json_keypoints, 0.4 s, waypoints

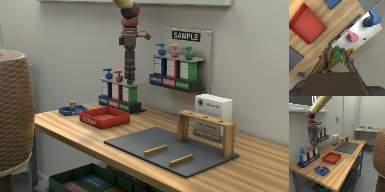R 706 339 177, 0 2 -100, 42 91 1, 33. Base. Camera -69 -1326 517, 44 87 -23, 89 -45 1
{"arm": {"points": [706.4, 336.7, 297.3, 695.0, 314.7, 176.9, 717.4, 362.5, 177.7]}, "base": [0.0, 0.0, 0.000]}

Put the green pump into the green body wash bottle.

{"arm": {"points": [706.7, 338.7, 288.1, 697.2, 318.4, 168.0, 716.5, 360.1, 168.2]}, "base": [0.3, 0.6, 0.000]}
